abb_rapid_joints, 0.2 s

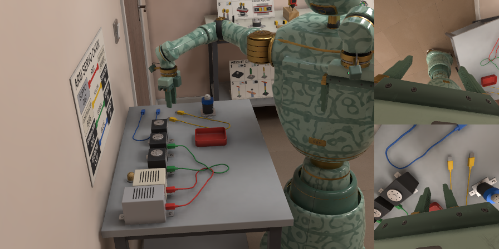R joints 102 130 -97 118 118 -102 101, 184 -586 114, 0 0 -100, -99 -16 0, 30. L joints 145 35 -108 105 161 -109 100, 436 146 347, 0 0 -100, 0 -100 0, 110. Torso joints 260. Base. Camera 1422 344 829, -73 -50 -47, -54 84 -6
T_ROB_R: MoveAbsJ [101.6,130.2,-97.1,118.0,118.2,-101.5,100.5], vmax, fine, tool0;
T_ROB_R: g_MoveTo 29.9;
T_ROB_L: MoveAbsJ [144.9,34.5,-108.3,105.1,161.1,-108.9,99.5], vmax, fine, tool0;
T_ROB_L: g_MoveTo 110.0;
Set_torso [259.8];
Set_base [0.0,0.0,0.0];

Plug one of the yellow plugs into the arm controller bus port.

T_ROB_R: MoveAbsJ [105.9,134.6,-103.0,113.2,113.6,-99.6,93.0], vmax, fine, tool0;
T_ROB_L: MoveAbsJ [144.7,34.4,-108.4,105.1,160.9,-108.8,99.5], vmax, fine, tool0;
Set_torso [261.0];
Set_base [0.1,0.0,0.0];
